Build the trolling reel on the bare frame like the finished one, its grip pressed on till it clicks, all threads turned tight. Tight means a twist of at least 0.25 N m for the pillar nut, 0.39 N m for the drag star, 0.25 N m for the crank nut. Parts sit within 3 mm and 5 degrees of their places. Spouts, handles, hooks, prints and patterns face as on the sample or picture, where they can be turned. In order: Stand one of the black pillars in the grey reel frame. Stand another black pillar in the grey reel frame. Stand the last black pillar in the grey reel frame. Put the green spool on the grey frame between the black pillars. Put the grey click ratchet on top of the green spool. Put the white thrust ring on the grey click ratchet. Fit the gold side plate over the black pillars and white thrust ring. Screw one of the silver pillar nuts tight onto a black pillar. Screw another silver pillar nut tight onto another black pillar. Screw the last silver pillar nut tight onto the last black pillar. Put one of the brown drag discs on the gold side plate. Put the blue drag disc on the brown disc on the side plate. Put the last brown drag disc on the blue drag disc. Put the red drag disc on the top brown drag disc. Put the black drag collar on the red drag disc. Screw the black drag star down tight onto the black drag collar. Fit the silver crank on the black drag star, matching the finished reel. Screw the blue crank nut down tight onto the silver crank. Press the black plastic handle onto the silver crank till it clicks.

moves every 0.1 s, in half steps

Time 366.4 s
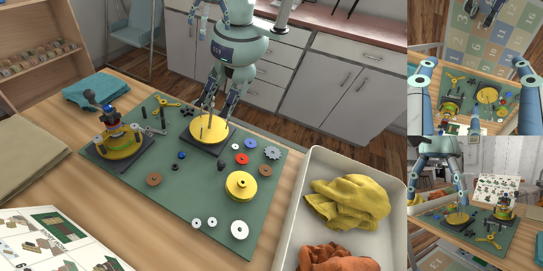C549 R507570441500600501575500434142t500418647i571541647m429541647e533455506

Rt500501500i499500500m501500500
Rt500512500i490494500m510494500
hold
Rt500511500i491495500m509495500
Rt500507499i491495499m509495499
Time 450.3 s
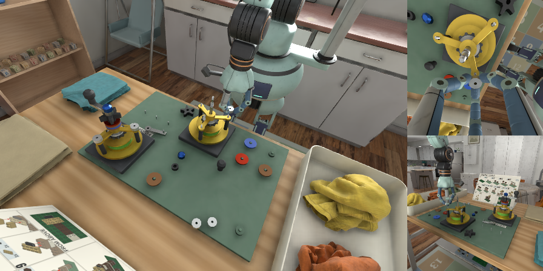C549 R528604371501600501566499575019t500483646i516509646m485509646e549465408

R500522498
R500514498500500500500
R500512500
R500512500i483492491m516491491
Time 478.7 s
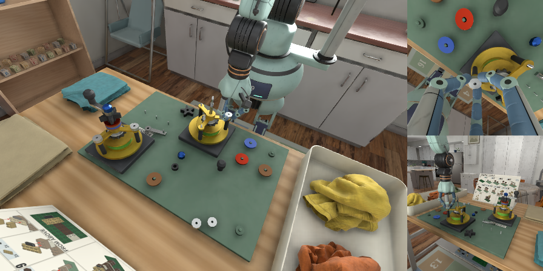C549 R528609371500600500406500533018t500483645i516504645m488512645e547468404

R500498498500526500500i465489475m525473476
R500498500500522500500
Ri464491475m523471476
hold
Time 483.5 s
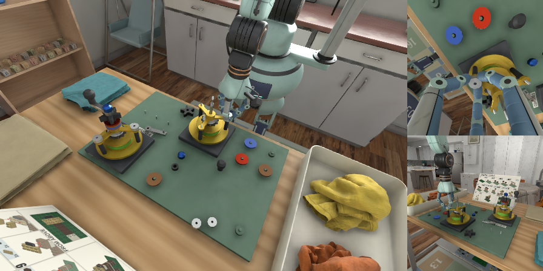C549 R528609371500600500400500499018t500483645i517503645m489513645e547468404

R500498498500526500500i463491474
R500498500500524500500i463492474m526471474
R500498500500514500500i462493474m525470473
Ri461494473m525468472
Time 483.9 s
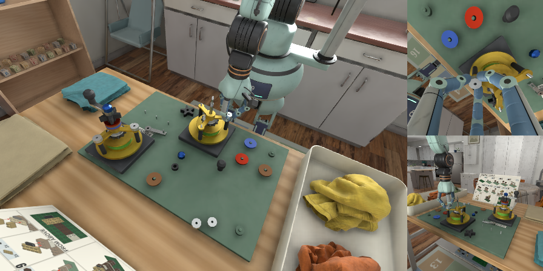C549 R528609371500600500401500512018t500483645i517502645m490513645e547468404

hold
hold
Rt501526484i461494473m525467471
hold
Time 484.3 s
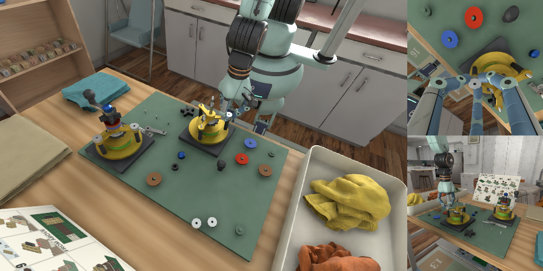C549 R528609371500600500401500511018t500483645i515505645m489513645e547468404

Rt501527483i461492472m525466470
hold
hold
Rt501514493i478494488m518482486
Rt500501500i500499500m501500500
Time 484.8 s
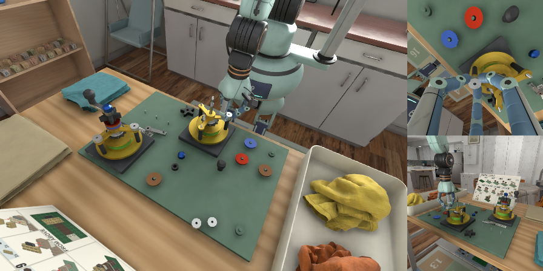C549 R528609371500600500401500511018t500483645i515506645m489512645e547468404

Rt500498500i502501500m498501500
Rt500496500i502503500m496501500
Rt500493500i505506500m491502500
Rt500491500i505508500m490501500
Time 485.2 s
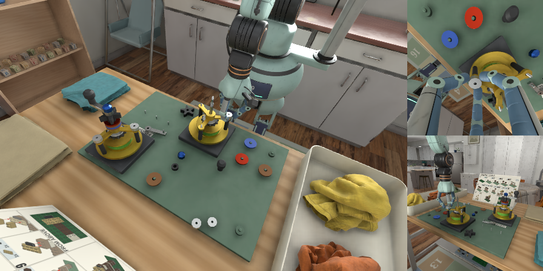C549 R528609371500600500401500512026t500478645i519508646m485514646e547468404

Rt500495501i505506501m491500501
Rm495499501
Rt500500501i501501501
hold
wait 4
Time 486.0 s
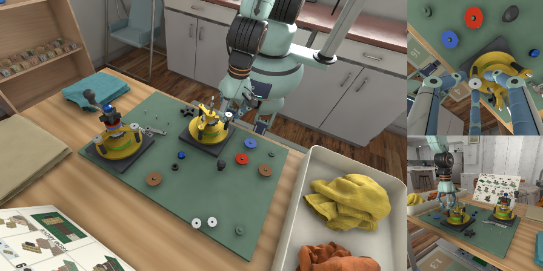C549 R528609371500600500401500512039t500473646i524513647m476514647e547468404

R500494500
R500482500
R498464498
R499442494500496500500
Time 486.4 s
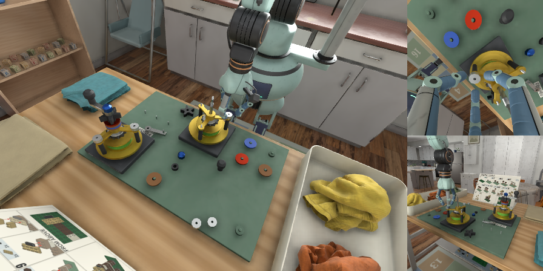C549 R528603370500600500401500512039t500473646i524513647m476514647e549466407

R496432481500482500500
R493434459500464500500
R490454436500448500500
R484474416500430500500
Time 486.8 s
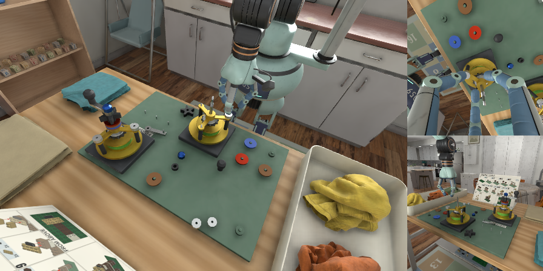C549 R526591360500600500402500480039t500473646i524513647m476514647e552462412

R484494408502422500500
R482506406500420500500
R482514406500420500500
R482518408500422500500
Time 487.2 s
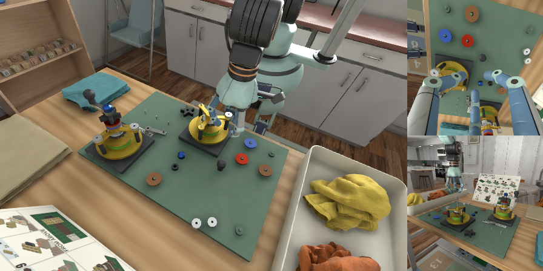C549 R522593339500600501431501427039t500473646i524513647m476514647e549470400

R484522406498420500500
R484524406498420500500
R482524406498420502500
R482526406498420502500
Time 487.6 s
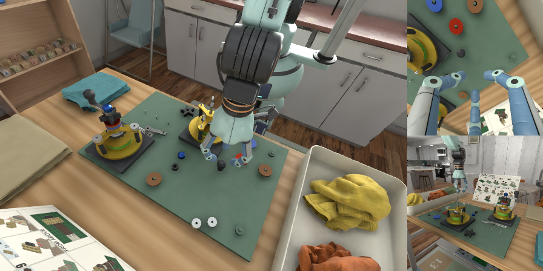C549 R519597321500600501477501403039t500473646i524513647m476514647e545483386

R483532410498422502500
R483540410500422500500
R486550417500430500500
R488562428498438502500
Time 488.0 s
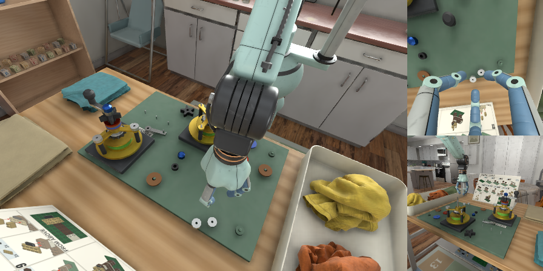C549 R515608299501600501539501408039t500473646i524513647m476514647e542502372

R490570444498452502500
R494576464498470502500
R496566481498484500500
R497546493
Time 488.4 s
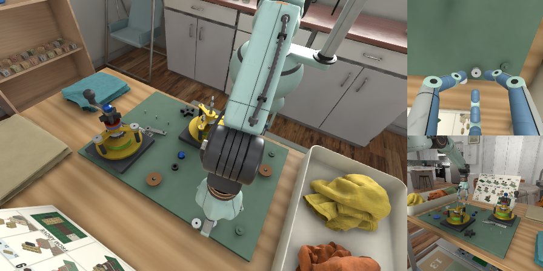C549 R514623292501600501558501418039t500473646i524513647m476514647e540520365

R498524500498500502500
hold
hold
hold
hold
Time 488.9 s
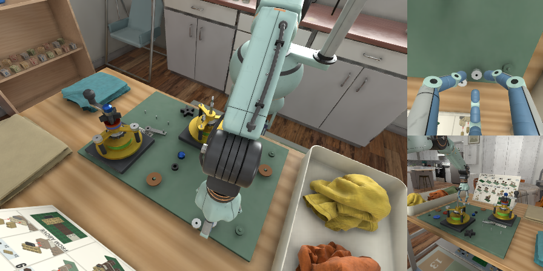C549 R514624293500600500557500418039t500473646i524513647m476514647e540521365

R502506500
R502516498
R502526498
R502532498t500505500i495497500m504497500
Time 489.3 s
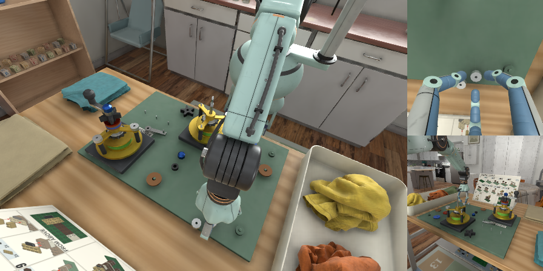C549 R514628292500600500557500418039t500473646i524513647m476514647e540523364

R500526498
R500516498m504497500
R500508500t500505500i495497500m505497500
Rt500504500i495497500m505497500
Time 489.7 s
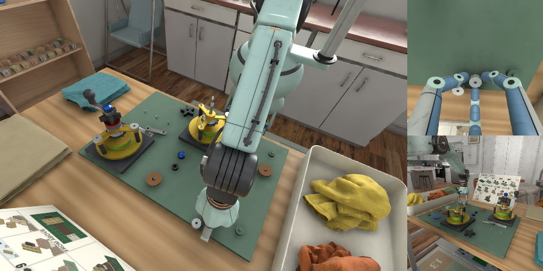C549 R514632292500600500557500418028t500478646i519511647m481511647e540526364

Rt500505500i495497500m505497500
Rt500505500i495497500m505497500
Rt500502499i496498498m504498498
Rt500507496i489494494m510494494
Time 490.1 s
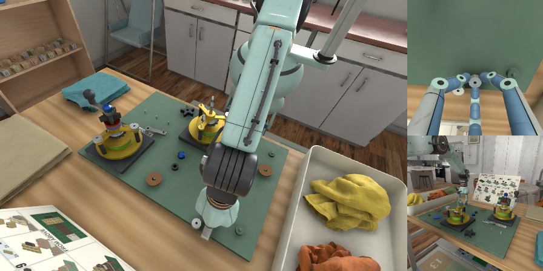C549 R514632292500600500557500418021t500482647i516509648m484510648e540526364

Rt500511494i484491490m516491490
Rt500513494i483491490m516491491
R500498500
R500488500
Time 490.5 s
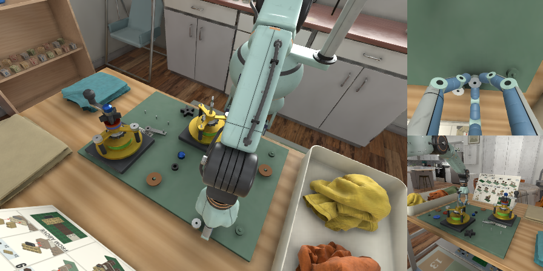C549 R514632292500600500557500418019t500482646i515508646m485509646e540526364

R500474502
R500450510500498500500
R497430522
R497422542500494500500
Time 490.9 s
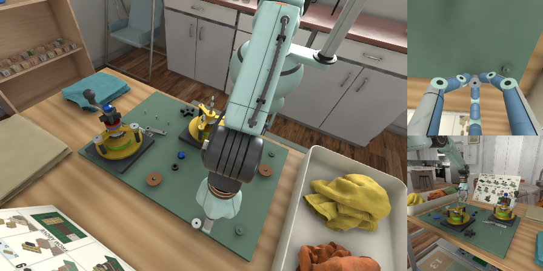C549 R514621294500600500558500418019t500482646i515508646m485509646e540516366

R495424558500490498500
R494428572500488498500
R492438580502488500500
R491442586502488500500
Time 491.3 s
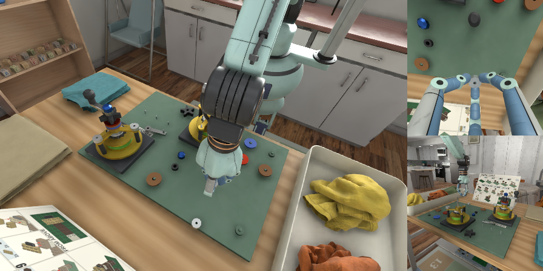C549 R513606309500600499564499424019t500482646i515508646m485509646e541495377

R491450586502486500500
R490452590502486500500
R492456590502486498500
R491458592502486498500
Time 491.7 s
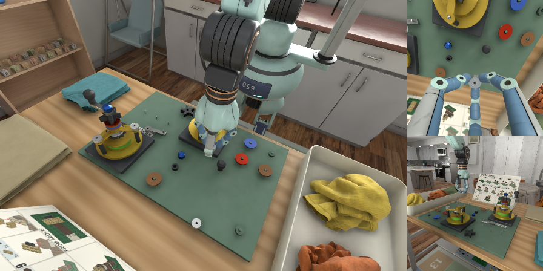C549 R511596326500600499571500430019t500482646i515508646m485509646e542479391

R491462592502486500500
R491464594502486500500
R491466596502484500500
R490470598502484500500
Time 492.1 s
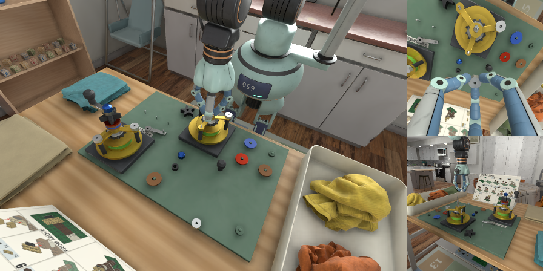C549 R509587350500600499579500439019t500482646i515508646m485509646e545467406

R490476598502486500500t500512494m514490492
R490484600502484500500
R490496598502484498500
R490518590502486498500
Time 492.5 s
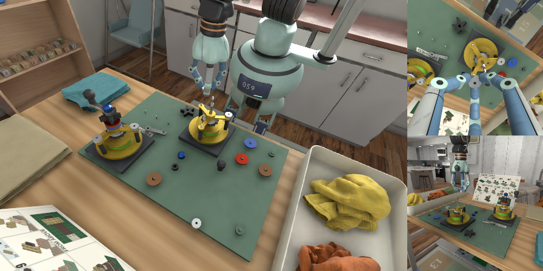C549 R507583372500600499586499449019t500482646i515508646m484508646e549460419

R492540574502488500500
R495560548
R497568522502496500500
R498556508
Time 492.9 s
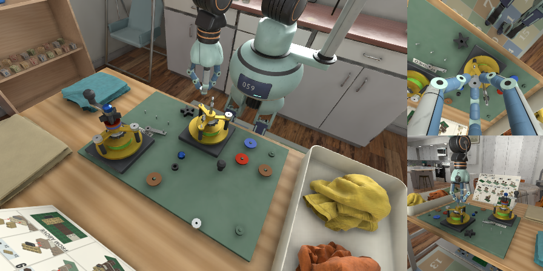C549 R506595383500600500589500454019t500482646i515508646m484508646e544462418

R500536502
R500516500
hold
hold
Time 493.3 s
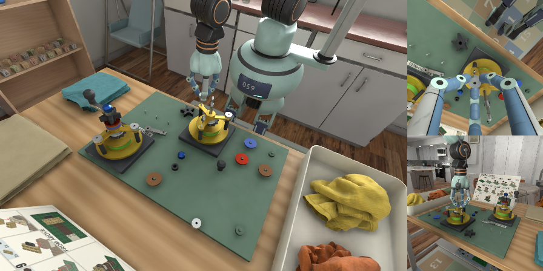C549 R506600383500600500589500455019t500482646i515508646m484508646e542464415

Ri485491491m515492492
hold
R500500500
hold
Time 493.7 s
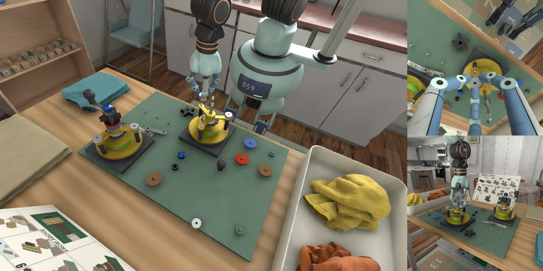C549 R506600383500600500589500455019t500483646i515508646m485509646e542464415

hold
R500510500
R498520498
R498526498502500500500
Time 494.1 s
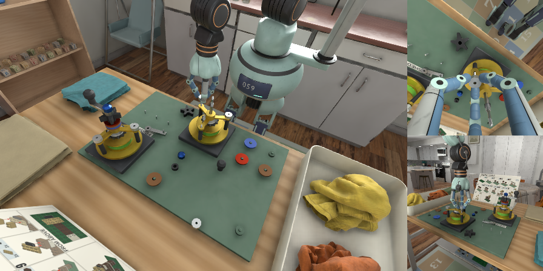C549 R506603383500600501589500455019t500483646i515508646m485509646e540465414

R498526500
R500520500
R500514500
R500512500
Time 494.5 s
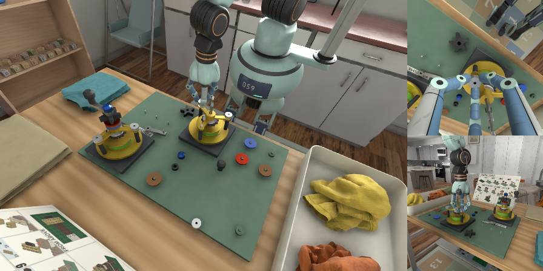C549 R506607383500600501589501455019t500483646i515508646m485509646e538468411

R500512500
R500508500
hold
hold
R500504502493510496500
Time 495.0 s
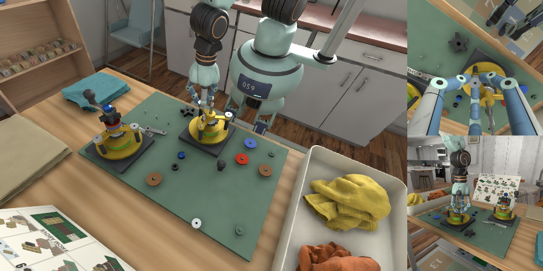C549 R506608383500600501589501455019t500482646i515508646m485509646e537469410

R500504502487524493500
R500504502490542492500t500513494i482492491m515490492
R500504502492562490500t500514493i481491489m516489490
R500504500494584488500i480491489m517488490
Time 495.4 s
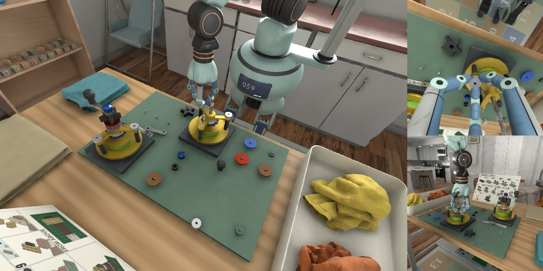C549 R505608383504600494575493435019t500483645i515508646m485509646e535468412

R500504500499604487500
R500502500501612486500i480490488m518487489
R500502500505614487500i479489488
R500504500505614487500t500514493
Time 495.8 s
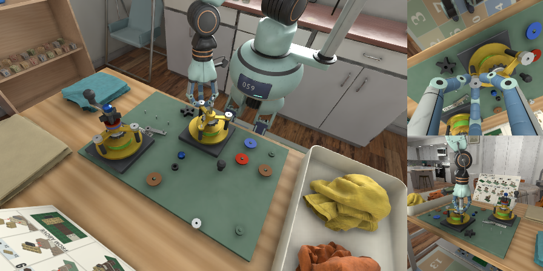C549 R505608384506599490498490401019t500484645i515508646m485509646e535468413

R500504498505616487500i479489487
R500502500505616485500
R500502500507612485500
R500504498507614487500
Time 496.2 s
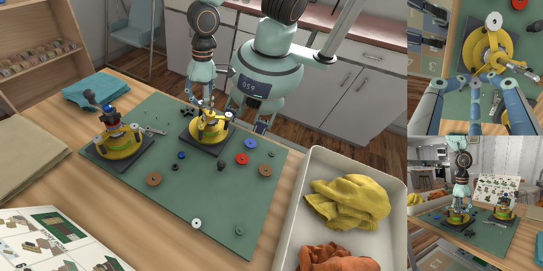C549 R505608384506599490423498436018t500483645i516508647m486509646e534468413

R500502500507616487500
R500502500505616487500t500515493i477490487
R500504500505616487500
R500502500505614487500
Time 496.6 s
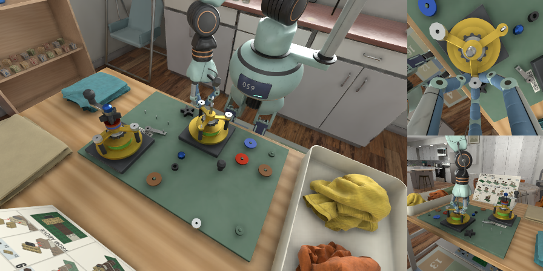C549 R505608384506599489402507516019t500482646i516507646m486508645e534468413

R500502500507616485500
R500504498507614485500i478492487m516488490
R502504498507612487500t500515492i479492488m515489491
R502502500505612489500i480492489
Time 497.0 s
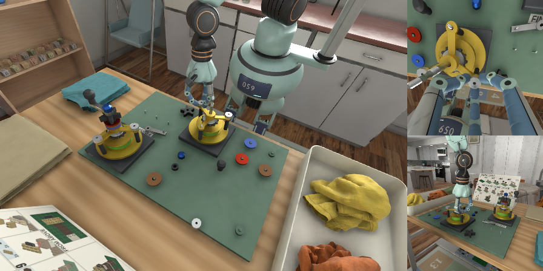C549 R505608384506599490449512585019t500482646i514508646m485508645e534468413

R502502500505614487500
R502502498507614487500t500516492i480491489m518489490
R500502498507612487500
R502502498507614487500
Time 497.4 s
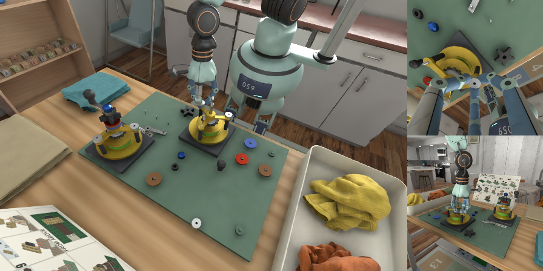C549 R505608384506599490531508595019t500482646i514508646m484508646e534468413

R502502498505612487500
R500502498505596489500
R500502498504572491500t500512494i486493492m514492492
R500502498498542491500t500504499i495497498m505497498
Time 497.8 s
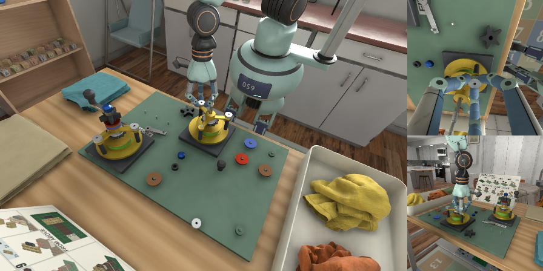C549 R505608384506599490586500552019t500483646i514509646m484508646e534468413

R500500500494514492500t500499500i501500500m499500500
R500500500491502494500t500496500i502501500m497501500
R500502500489500493500t500495500i504503500m496502499
Rt500494500i506504500m495503499
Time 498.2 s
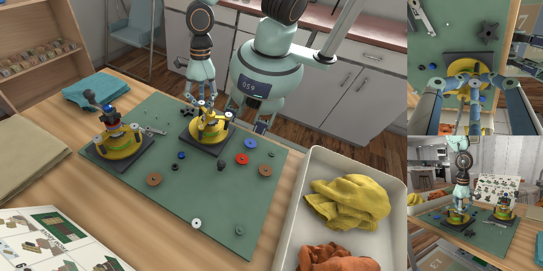C549 R505608384510598483589499546025t500479646i517510646m482509646e532469414

Ri506504501m497503500
Ri504502501
Ri501501501
hold
hold
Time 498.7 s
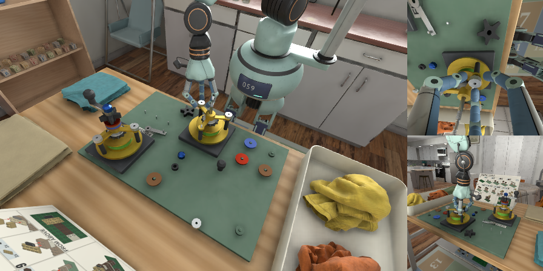C549 R505608384511598482589498546034t500475646i522513647m478512646e532469414

R500500500497472505500
R500500500493442511500
R500500500490416516500t500500501
R500500500489400520500
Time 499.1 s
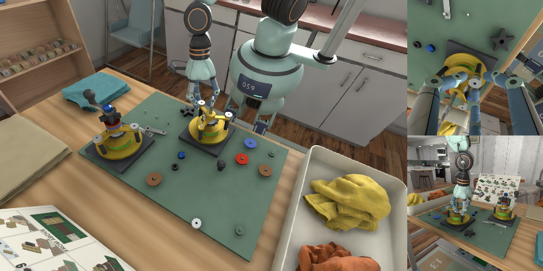C549 R505608384511598482557509582034t500475646i522513647m478512646e532469414

R500500500489394520500
R500500500489390520500
R500500500487388520500
R500500500487390522500
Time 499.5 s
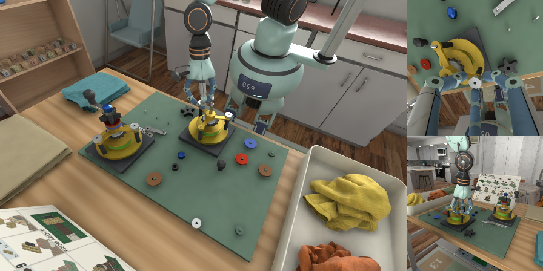C549 R505608384511598482477520595034t500475647i522513647m478512646e532469414

R500500500489390522500
R500500500489390520500
R500500500489390520500
R500500500487390520500
